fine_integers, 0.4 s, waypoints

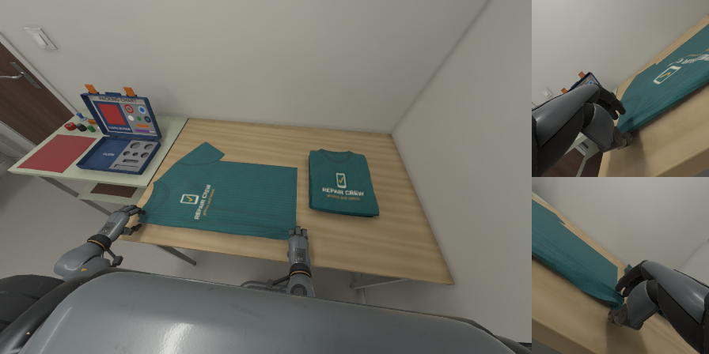R 330 -68 833, 50 0 -87, 87 -1 50, 36, tips 17 20 123, 26 73 125, 6 73 124, -15 73 121. L 337 554 833, 50 0 -87, -87 0 -50, 36, tips 17 -21 124, 26 -73 125, 6 -73 125, -15 -73 121. Base. Head 7 54. Camera 122 9 1520, 58 7 -81, 12 -99 0
32954,-6808,83283,19334,19193,5136,3621,1702,2035,12333,2591,7299,12451,560,7312,12408,-1491,7301,12100,33702,55402,83312,-19224,19273,-5121,3612,1679,-2062,12360,2592,-7312,12463,560,-7336,12458,-1491,-7292,12078,0,0,0,1217,9495

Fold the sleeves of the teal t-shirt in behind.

31391,-6819,83723,19630,19484,4748,3656,1672,1980,12351,2552,7295,12452,560,7320,12404,-1516,7230,12076,32152,55469,83745,-19543,19561,-4766,3595,1671,-1996,12362,2606,-7342,12441,560,-7395,12436,-1543,-7281,12074,0,0,-1,1209,9497
